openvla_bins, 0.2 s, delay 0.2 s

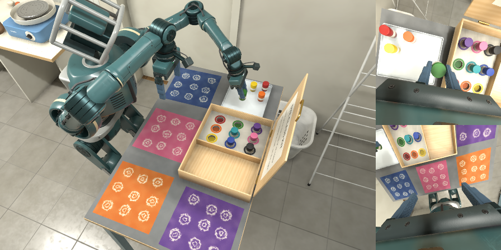R -61 -142 979, 5 61 79, -38 74 -55, 110. L 253 -145 1294, 36 66 66, -38 75 -55, 32. Base. Camera 1091, -5 -61 -79

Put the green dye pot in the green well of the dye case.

128 128 128 128 128 128 255 123 148 116 128 128 128 55 128 128 128
